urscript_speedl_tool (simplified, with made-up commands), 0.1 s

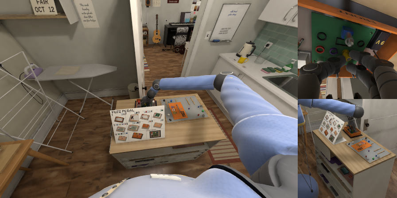R -42 813 705, -26 90 35, -95 -17 -26, 1, tips 0 -13 177, 15 13 179, -15 8 177. Base. Camera 868, 0 73 68, 100 0 0

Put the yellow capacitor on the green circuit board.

speedl(in_tool([-0.007, -0.013, 0.002, -0.27, 0.12, 0.15]), a=5)
rq_move(255)
set_thumb([0.000, 0.000, 0.000])
set_index([0.000, 0.000, 0.000])
set_middle([0.000, 0.000, 0.000])
set_base([0.000, 0.000, 0.00])
